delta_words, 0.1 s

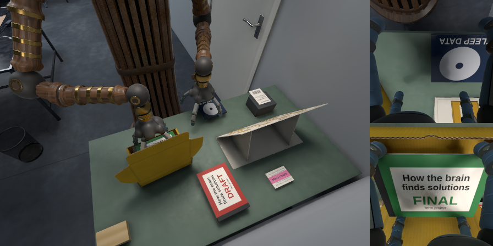R -144 738 391, 13 96 -26, 93 -21 -30, 195, tips 0 -114 176, 111 -2 177, -4 110 177, -111 3 177. L 72 781 665, 0 100 0, 40 0 92, 195, tips 0 116 175, 116 0 175, 0 -116 176, -116 0 175. Base. Camera 849, -2 81 58, 100 2 0

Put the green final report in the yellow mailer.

R down 14 away 1 tipnear 3 tipright 1 close 6t497532507i462524505m525466505r534476505 L right 0 tipaway 0t500500500i500500500m500500500r500500500 B500500500
